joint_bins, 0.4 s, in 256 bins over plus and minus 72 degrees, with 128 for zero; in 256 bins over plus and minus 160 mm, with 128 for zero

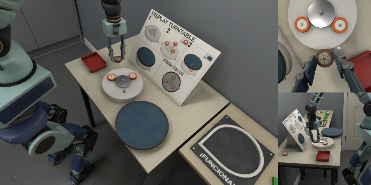R joints 36 38 27 114 139 -43 -37, 432 -146 101, -10 -16 -98, -84 54 0, 42. Torso joints 368. Base. Camera -123 -563 696, 55 27 -79, 52 -85 8

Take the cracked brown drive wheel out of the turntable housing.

110 144 127 110 125 123 139 62 128 128 128 128
